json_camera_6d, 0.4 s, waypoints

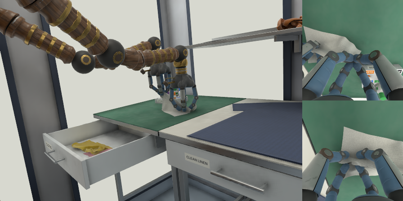R 176 36 1178, 11 98 17, 18 -19 96, 31, tips 0 -26 179, 27 0 179, 0 24 179, -27 0 179. L 68 -45 1298, 18 97 15, -97 15 21, 4, tips 0 13 174, 11 4 174, -2 -10 174, -11 0 174. Base. Camera 1083, -11 -98 -17
{"right": {"position": [0.176, 0.036, 1.178], "rotation": [-0.977, 0.075, 0.199, 0.182, -0.189, 0.965], "gripper": 0.031, "thumb": [0.000, -0.026, 0.179], "index": [0.027, 0.000, 0.179], "middle": [0.000, 0.024, 0.179], "ring": [-0.027, 0.000, 0.179]}, "left": {"position": [0.068, -0.045, 1.298], "rotation": [-0.181, 0.187, -0.966, -0.966, 0.149, 0.210], "gripper": 0.004, "thumb": [0.000, 0.013, 0.174], "index": [0.011, 0.004, 0.174], "middle": [-0.002, -0.010, 0.174], "ring": [-0.011, 0.000, 0.174]}, "base": [0.000, 0.000, 0.000]}

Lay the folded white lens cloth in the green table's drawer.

{"right": {"position": [0.174, 0.036, 1.182], "rotation": [-0.977, 0.075, 0.198, 0.181, -0.190, 0.965], "gripper": 0.017, "thumb": [0.000, -0.018, 0.179], "index": [0.019, 0.000, 0.179], "middle": [0.000, 0.017, 0.179], "ring": [-0.019, 0.000, 0.179]}, "left": {"position": [0.068, -0.045, 1.298], "rotation": [-0.181, 0.187, -0.966, -0.966, 0.149, 0.210], "gripper": 0.000, "thumb": [0.000, 0.000, 0.165], "index": [-0.013, 0.000, 0.157], "middle": [0.000, 0.013, 0.158], "ring": [0.012, 0.000, 0.158]}, "base": [0.000, 0.000, 0.000]}
